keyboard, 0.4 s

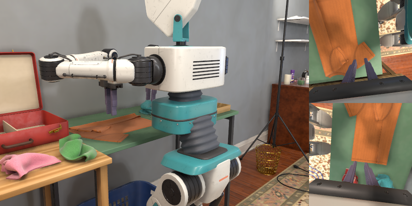R -21 278 1457, -6 100 7, -68 -9 73, 30. L -200 298 1224, 0 100 0, 67 0 -74, 30. Base. Camera 421, 0 20 98, 100 0 0

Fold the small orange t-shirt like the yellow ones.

B -15 0 0.0
